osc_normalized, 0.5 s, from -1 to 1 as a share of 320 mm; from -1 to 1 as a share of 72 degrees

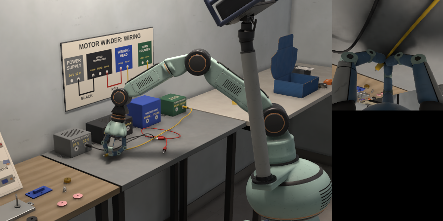R 499 375 814, 2 26 -97, -100 0 -2, 3, tips 0 -14 131, 2 3 131, -9 6 131. Base. Camera -852 1686 1616, 60 -74 -31, -78 -63 0

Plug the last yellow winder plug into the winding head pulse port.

[-0.002, -0.001, 0.077, 0.000, 0.000, 0.000, 1.00, 0.000, 0.000, 0.000, 0.000, 0.000, 0.000, 0.000, 0.000, 0.000, 0.000, 0.000, 0.000]
